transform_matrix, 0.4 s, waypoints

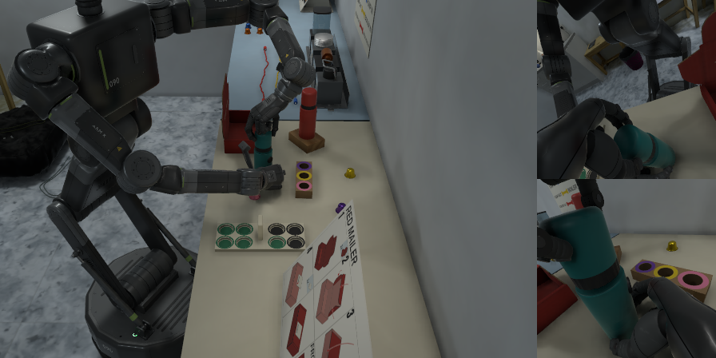R 382 219 824, -58 49 -65, 64 77 0, 51, tips 15 14 124, 24 80 125, 6 79 125, -10 43 56, -22 42 51. L 376 223 973, -1 0 -100, 65 76 0, 46, tips 15 -16 125, 24 -77 126, 6 -77 126, -10 -41 66, -21 -39 60. Base. Camera 1011 -866 1778, -39 69 -61, 87 49 0
right matrix: -0.496 0.643 -0.584 0.382 0.416 0.766 0.491 0.219 0.763 0.001 -0.647 0.824; gripper: 0.051; thumb: 0.015 0.014 0.124; index: 0.024 0.080 0.125; middle: 0.006 0.079 0.125; ring: -0.010 0.043 0.056; little: -0.022 0.042 0.051
left matrix: -0.762 0.647 -0.009 0.376 0.647 0.762 0.004 0.223 0.010 -0.003 -1.000 0.973; gripper: 0.046; thumb: 0.015 -0.016 0.125; index: 0.024 -0.077 0.126; middle: 0.006 -0.077 0.126; ring: -0.010 -0.041 0.066; little: -0.021 -0.039 0.060
base: 0.000 0.000 0.000

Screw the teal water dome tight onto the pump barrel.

right matrix: -0.495 0.644 -0.584 0.382 0.414 0.765 0.493 0.218 0.764 0.002 -0.645 0.824; gripper: 0.036; thumb: 0.018 0.051 0.114; index: 0.023 0.062 0.122; middle: 0.006 0.063 0.121; little: -0.022 0.042 0.050
left matrix: -0.291 0.957 -0.001 0.378 0.957 0.291 0.005 0.224 0.005 0.001 -1.000 0.973; gripper: 0.027; thumb: 0.018 -0.053 0.113; index: 0.022 -0.058 0.122; middle: 0.005 -0.060 0.119; ring: -0.010 -0.041 0.063; little: -0.020 -0.039 0.056
base: -0.001 0.000 0.000
